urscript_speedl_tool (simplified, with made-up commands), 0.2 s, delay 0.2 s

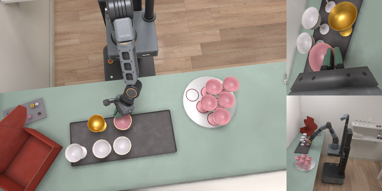R -124 1020 177, -44 74 -51, -54 23 81, 8. Base. Camera 1165, 0 96 26, 100 0 0

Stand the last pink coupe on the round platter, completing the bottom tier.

speedl(in_tool([-0.155, -0.077, -0.158, 0.29, -0.10, -0.36]), a=5)
rq_move(255)
set_base([0.000, 0.000, 0.00])
